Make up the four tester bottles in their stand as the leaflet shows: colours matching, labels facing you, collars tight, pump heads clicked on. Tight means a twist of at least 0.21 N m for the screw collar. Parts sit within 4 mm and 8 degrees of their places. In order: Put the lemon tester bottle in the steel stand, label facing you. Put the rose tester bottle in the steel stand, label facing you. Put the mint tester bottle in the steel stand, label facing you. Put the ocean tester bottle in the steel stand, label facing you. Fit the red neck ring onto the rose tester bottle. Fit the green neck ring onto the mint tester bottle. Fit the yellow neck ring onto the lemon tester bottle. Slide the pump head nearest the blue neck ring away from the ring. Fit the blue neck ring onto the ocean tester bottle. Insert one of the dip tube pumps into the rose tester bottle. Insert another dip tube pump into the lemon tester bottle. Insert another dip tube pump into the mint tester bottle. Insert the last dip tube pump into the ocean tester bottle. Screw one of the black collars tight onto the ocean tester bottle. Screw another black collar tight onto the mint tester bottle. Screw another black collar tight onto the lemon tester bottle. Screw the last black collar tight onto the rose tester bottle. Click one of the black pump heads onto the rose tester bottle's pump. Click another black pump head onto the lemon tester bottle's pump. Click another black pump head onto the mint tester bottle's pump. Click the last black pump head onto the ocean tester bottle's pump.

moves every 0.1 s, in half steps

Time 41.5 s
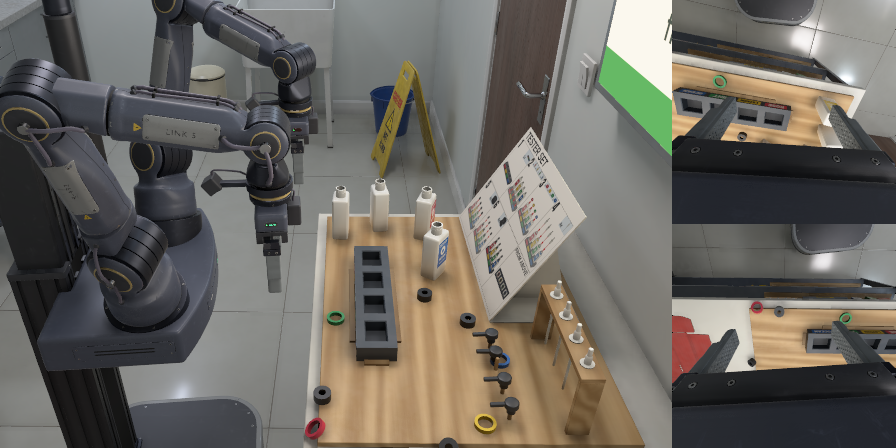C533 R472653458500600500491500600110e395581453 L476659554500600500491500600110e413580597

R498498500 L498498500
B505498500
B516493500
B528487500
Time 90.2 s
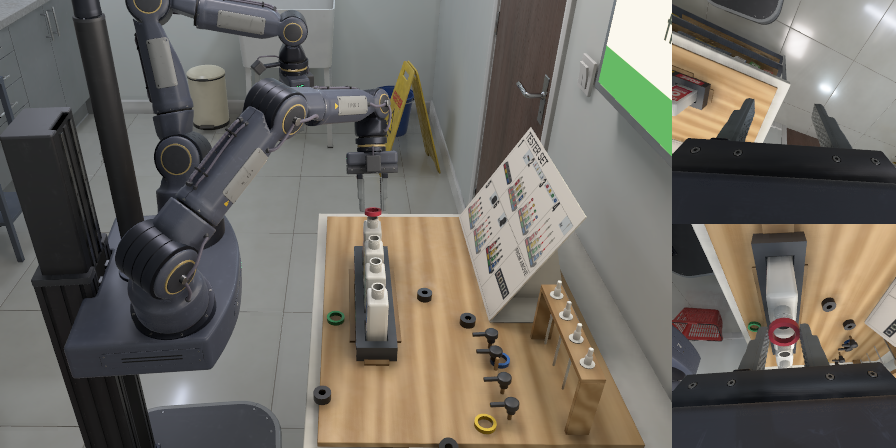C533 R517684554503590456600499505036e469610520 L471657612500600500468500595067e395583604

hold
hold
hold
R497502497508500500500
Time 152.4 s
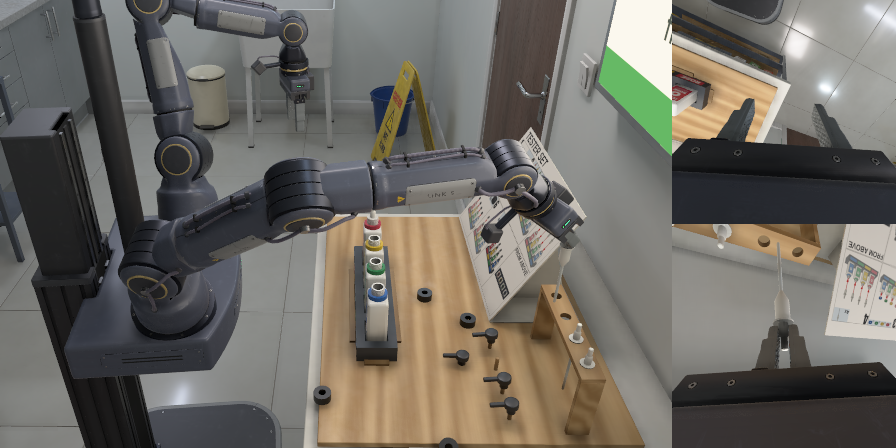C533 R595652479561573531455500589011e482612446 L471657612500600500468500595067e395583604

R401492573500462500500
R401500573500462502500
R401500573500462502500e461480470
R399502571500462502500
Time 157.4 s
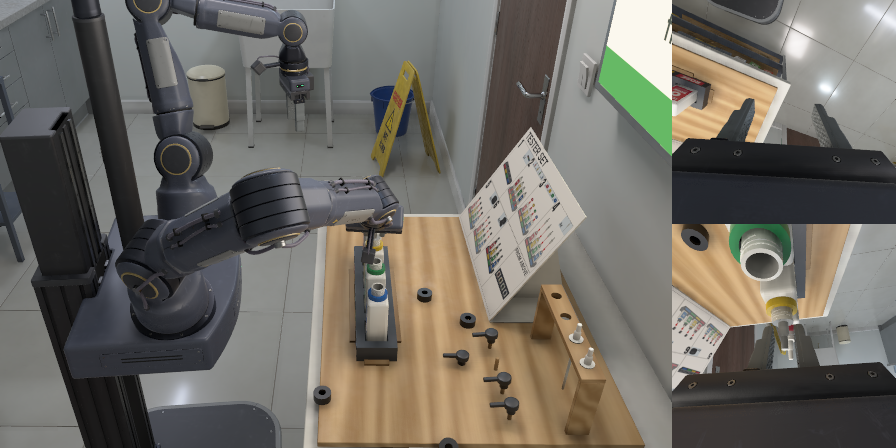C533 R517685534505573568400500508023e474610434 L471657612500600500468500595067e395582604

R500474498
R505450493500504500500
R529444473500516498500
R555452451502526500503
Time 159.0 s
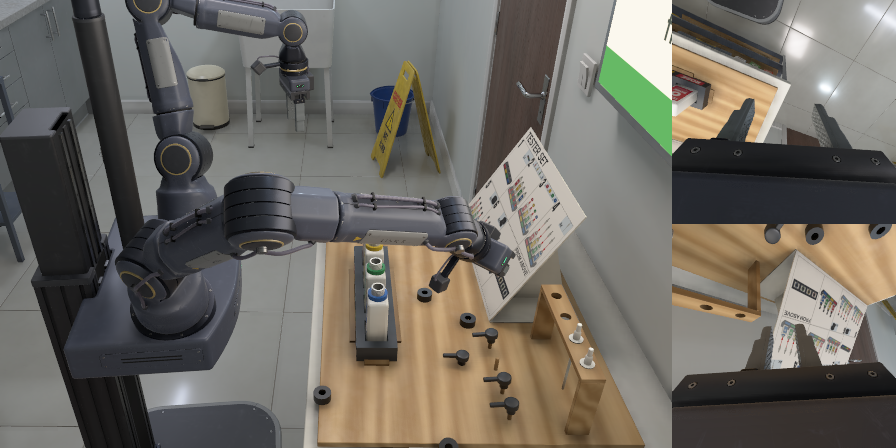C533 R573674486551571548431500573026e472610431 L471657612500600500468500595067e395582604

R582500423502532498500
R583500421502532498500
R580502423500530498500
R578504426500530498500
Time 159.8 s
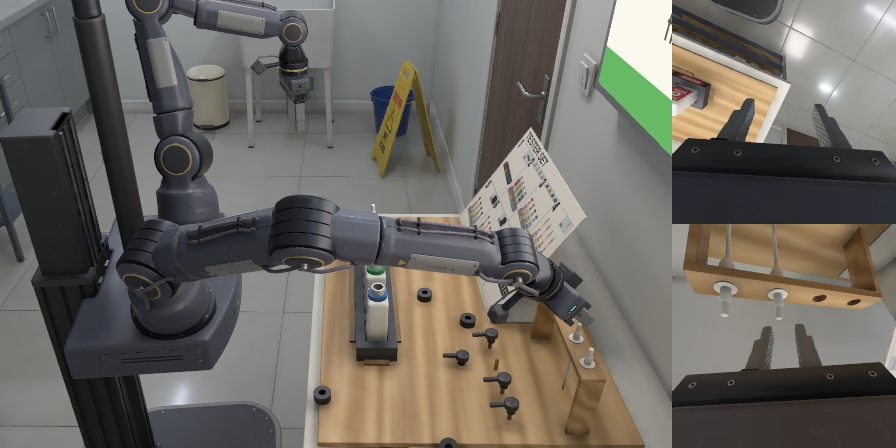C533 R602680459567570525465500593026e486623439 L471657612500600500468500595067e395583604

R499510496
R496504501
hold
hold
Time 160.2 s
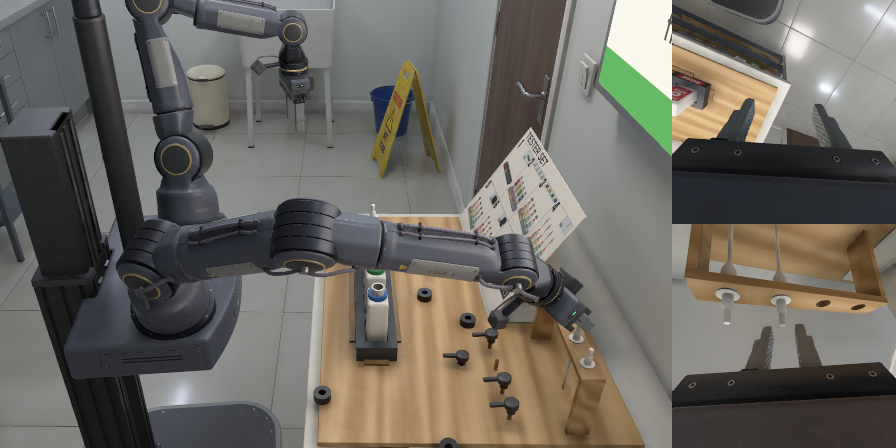C533 R602681458567570525465500594026e486624438 L471657612500600500468500595067e395583604

R498506500
R498518498
R498532498
R498536500502500500475
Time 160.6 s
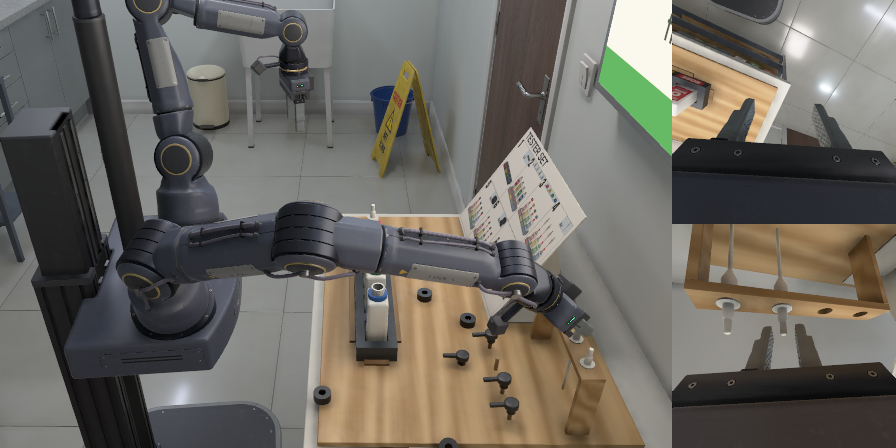C533 R602685458567570525465500594026e487626438 L471657612500600500468500595067e395582604

R498526500
hold
hold
R498498500
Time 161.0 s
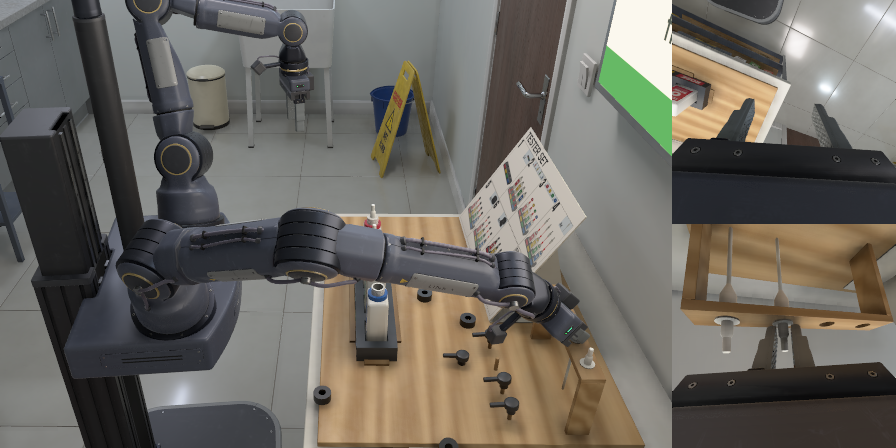C533 R602689458567569526465500594012e487627437 L471657612500600500468500595067e395582604

hold
hold
hold
R498478500e498496500
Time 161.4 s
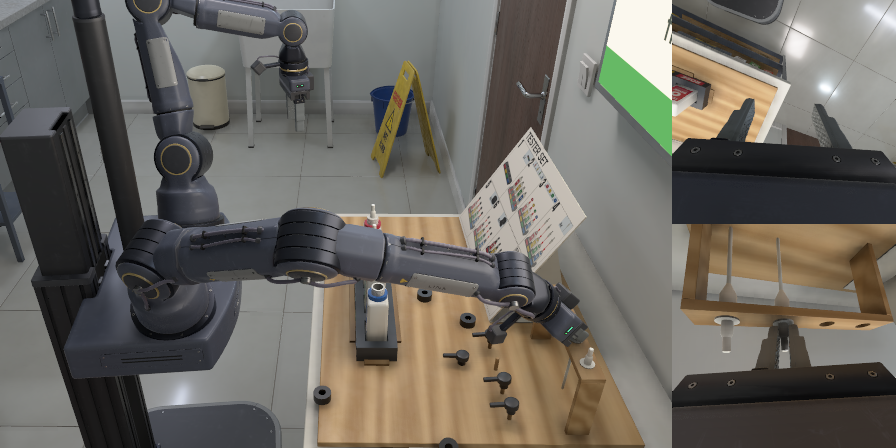C533 R602689458567569526465500594011e487627437 L471657612500600500468500595067e395582604

R498454500e495486503
R498428500e491476508
R496416501e490472512
R496408501e491472514
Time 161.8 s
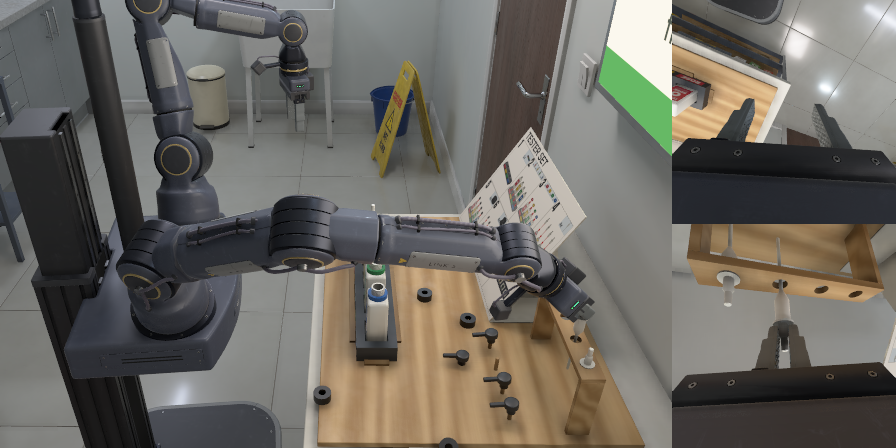C533 R602674458567569526465500594011e485623438 L471657612500600500468500595067e395583604

R498406500e494476518
R498406500e498480519
R493410504500498500500e496480517
R462430525500488500500e475464497
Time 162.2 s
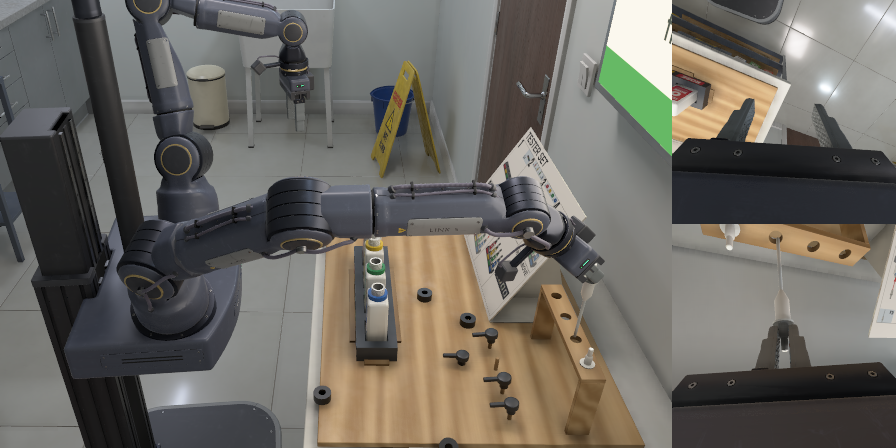C533 R601655459567569527464500593011e484618442 L471657612500600500468500595067e395583604

R431456548500476500500e450450476
R409476561500470500500e435448465
R401490564500468500500
R398500567500466500500
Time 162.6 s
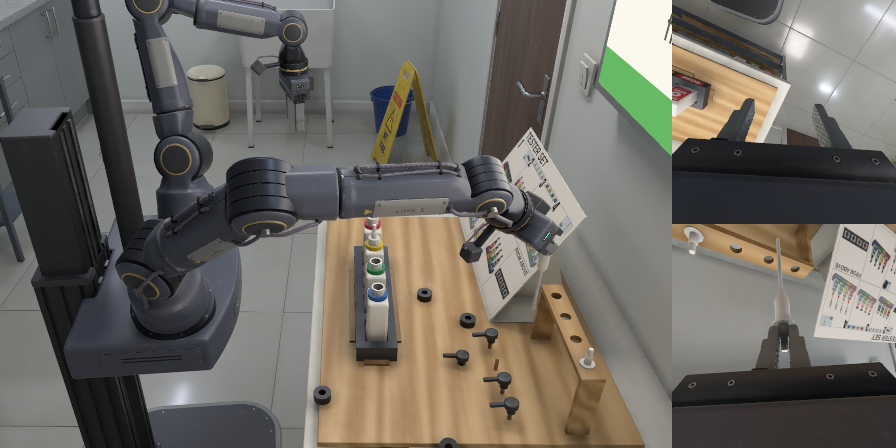C533 R583651471561569539445500584011e472607436 L471657612500600500468500595067e395582604

R398502567500466500500
R398500567500466500500
R397500565500466502500
R399500565500468502500
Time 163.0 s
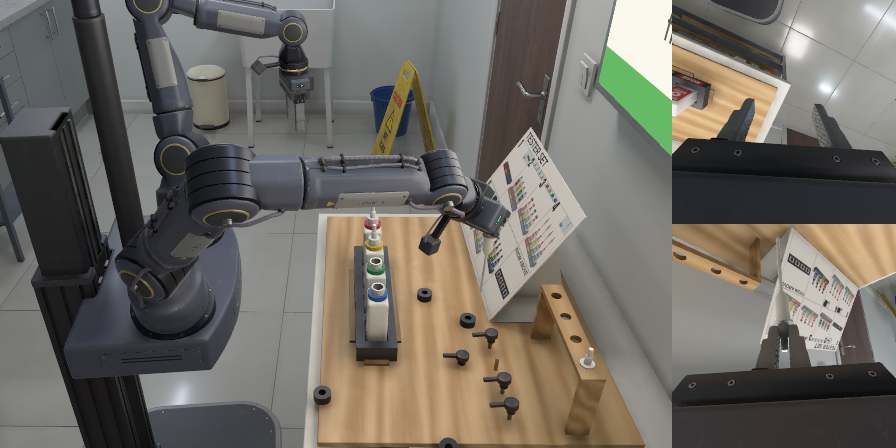C533 R562651485549569553427500568011e460600431 L471657612500600500468500595067e395582604

R397500565500468502500
R397500565500468500500
R397500565500466500500
R399500563500466500500
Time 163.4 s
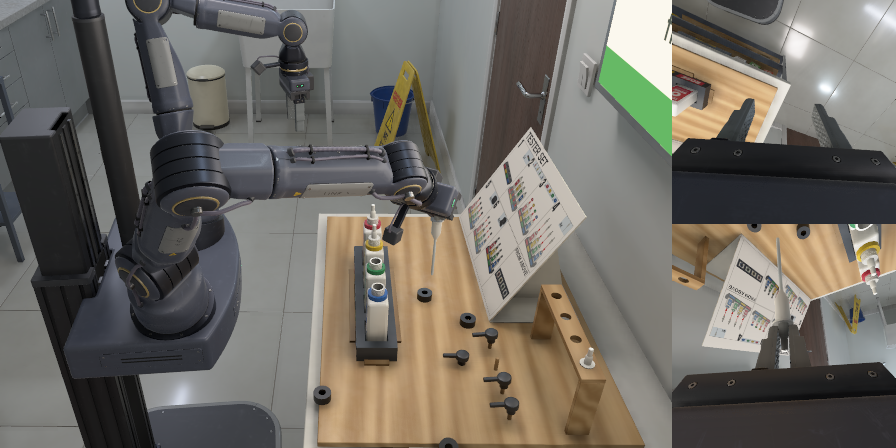C533 R541651498536569562413501550011e450595430 L471657612500600500468500595067e395582604

R399498563500468502500
R399498563500468502500
R401500560500468500500
R427502542502476500500
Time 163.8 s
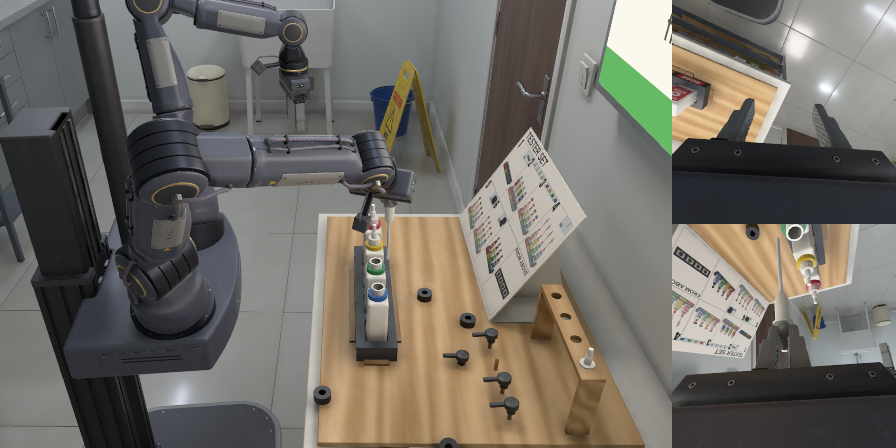C533 R520651511521570568404501529011e443592431 L471657612500600500468500595067e395582604

R456504524502486502500
R480504511500494502500
R493500504500498500500
R498498500
hold
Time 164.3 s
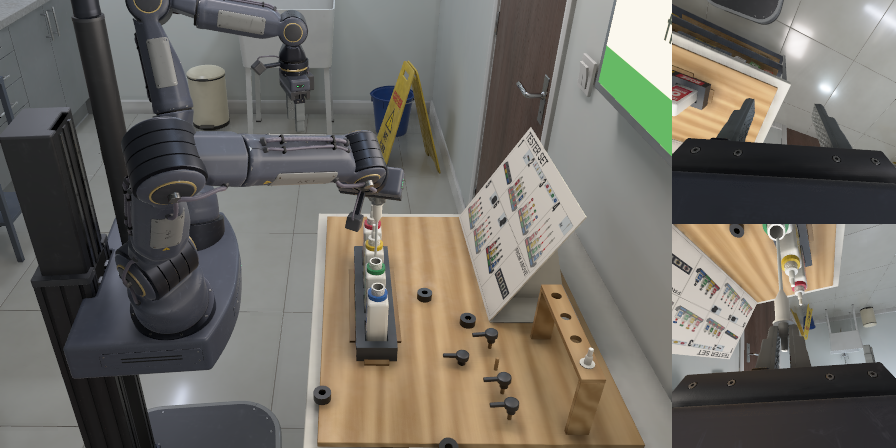C533 R517652513518569570403500525011e442592431 L471657612500600500468500595067e395582604

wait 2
R498502500
R498510500
R496532501
R496554499e522522481
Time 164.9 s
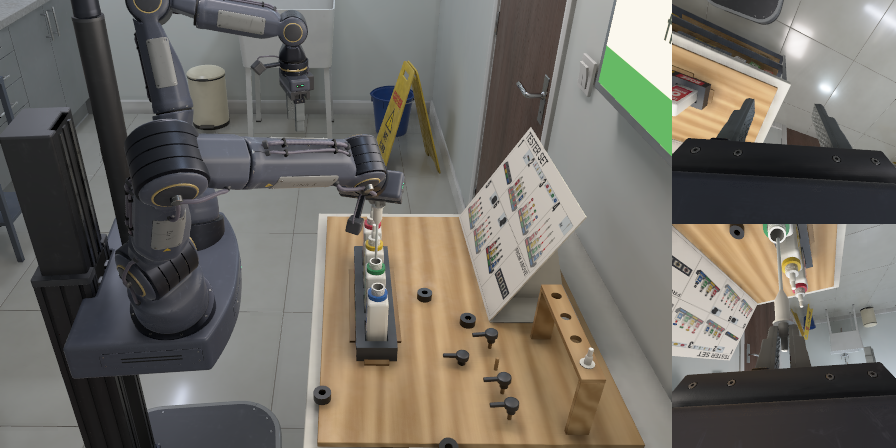C533 R517655513518569570403500525011e444593430 L471657612500600500468500595067e395582604

R498566498
R500564498
R498564500
R496562499500500498500
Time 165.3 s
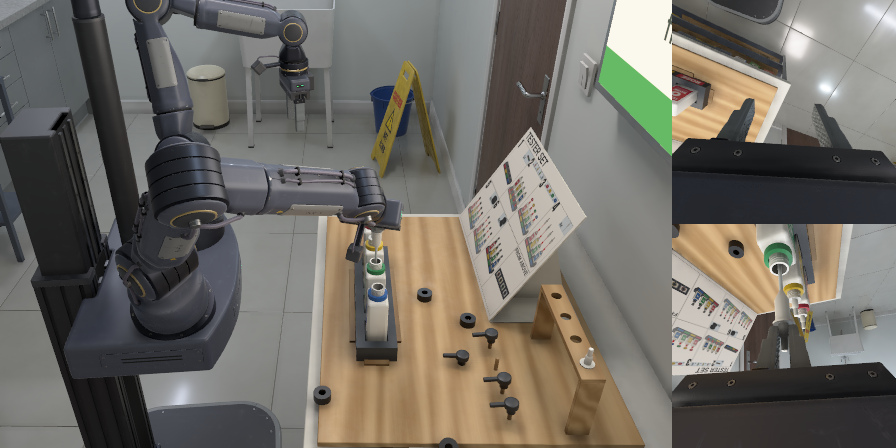C533 R517669513518569570403500525011e450598426 L471657612500600500468500595067e395583604

R496546499
R498530498
R498524500
R498524500
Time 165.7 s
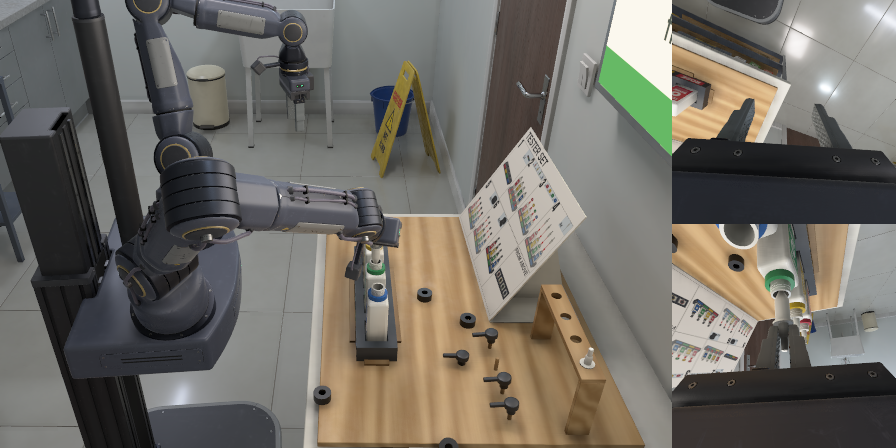C533 R517677513518569570403501525011e454602425 L471657612500600500468500595067e395583604

R498524500
R498522498
R498522498
R498522500
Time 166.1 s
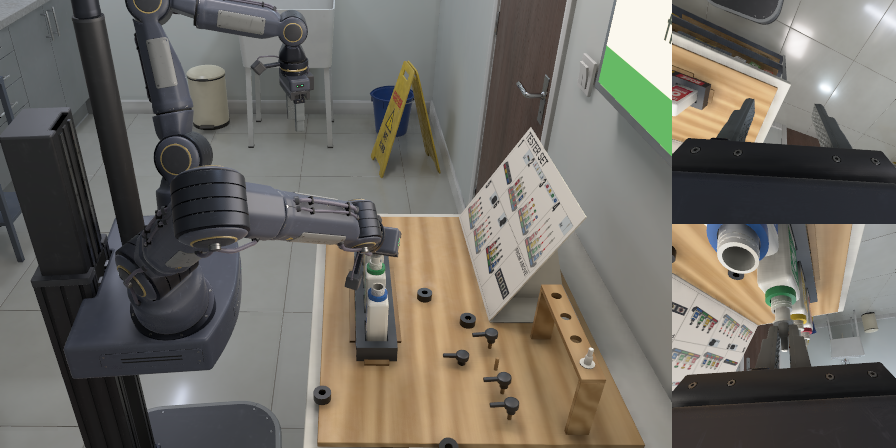C533 R517683513518569570403501525011e457604424 L471657612500600500468500595067e395583604

R498516500
R498512500
hold
hold
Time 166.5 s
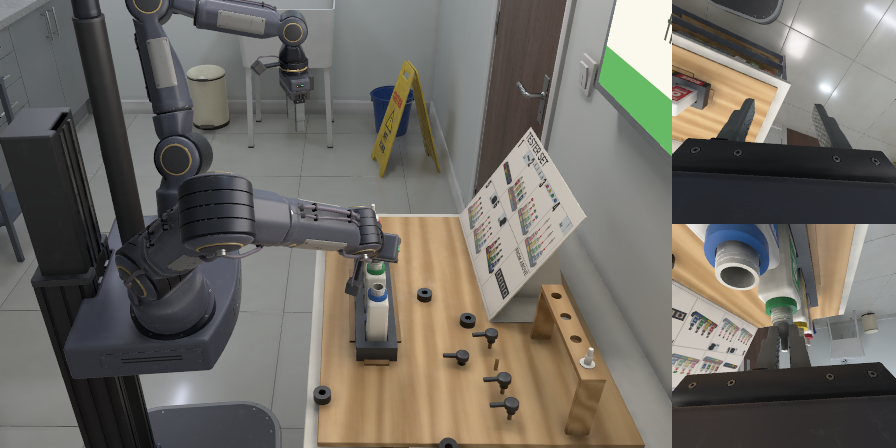C533 R517686513518569570403501525011e459606423 L471657612500600500468500595067e395583604

hold
R498498498500500500512
hold
hold
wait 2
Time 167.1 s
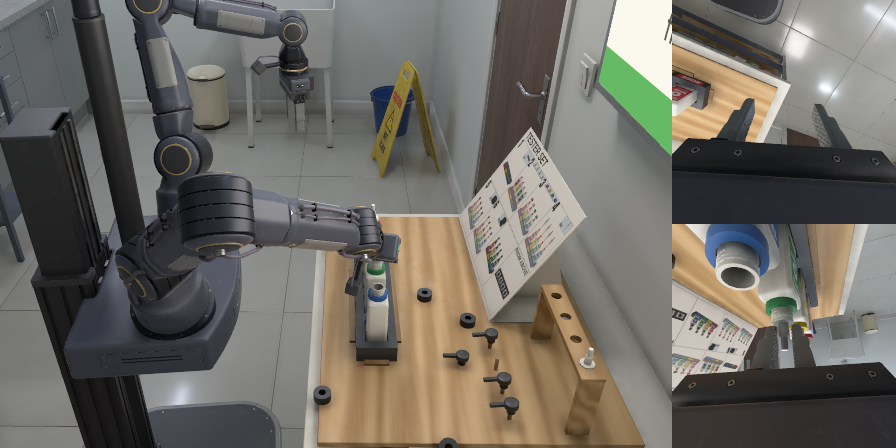C533 R517685513518569570403501525023e459606423 L471657612500600500468500595067e395583604

hold
hold
hold
R500472500500502500500
R507448494500506500500
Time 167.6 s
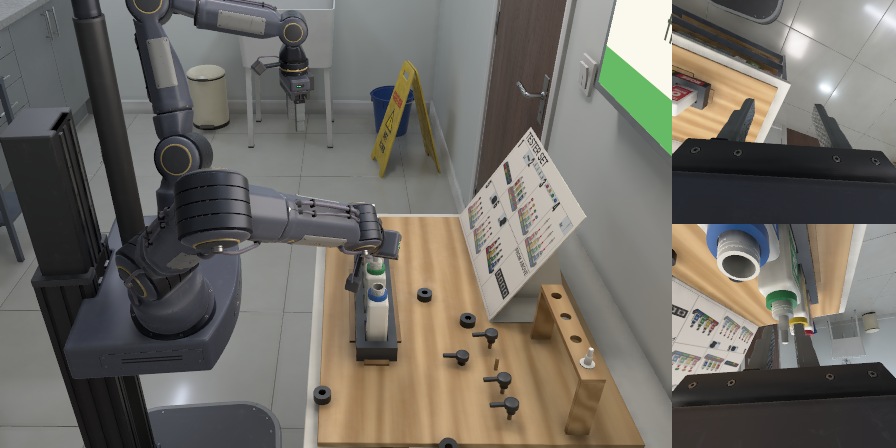C533 R517682513519569570403500526023e457605424 L471657612500600500468500595067e395583604

R535442472500516500500
R564452447500528500503
R585470430500532500500
R592486425500534500500
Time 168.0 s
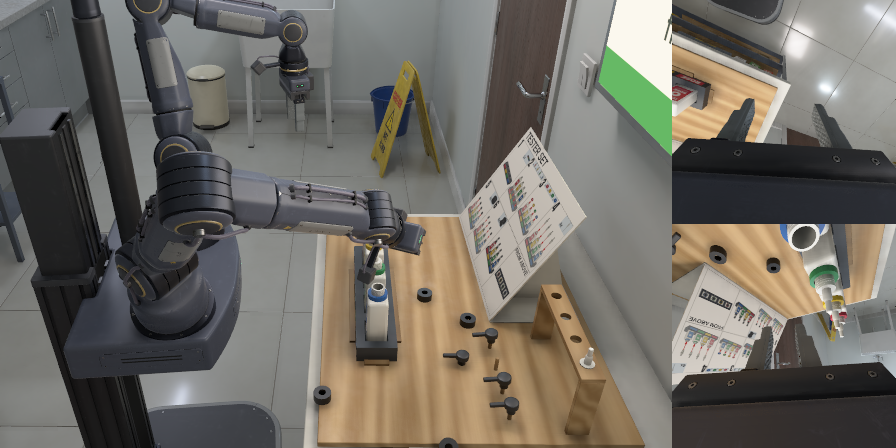C533 R532674502532569565410500544026e452600425 L471657612500600500468500595067e395583604

R592498425500534500500
R594500422500534500500
R592500423500534500500
R594500422500534498500
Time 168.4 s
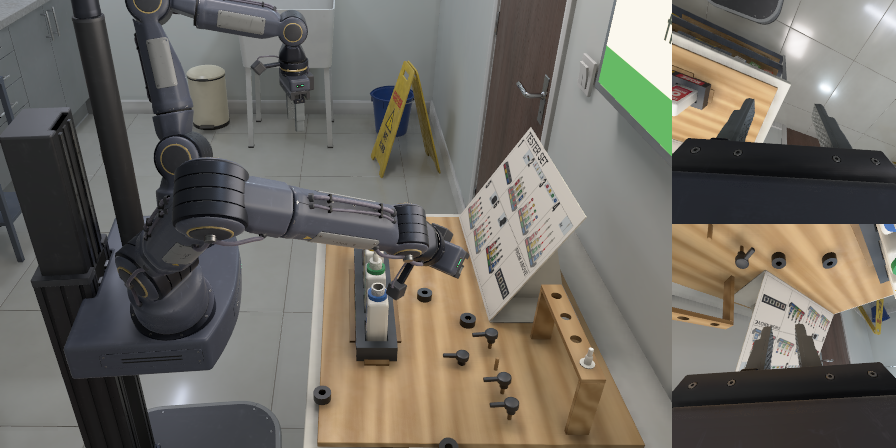C533 R552674486546570555424500565026e457602426 L471657612500600500468500595067e395583604

R590500425500532498500
R594500422500534498500
R592500423500534500500
R590500423500534500500
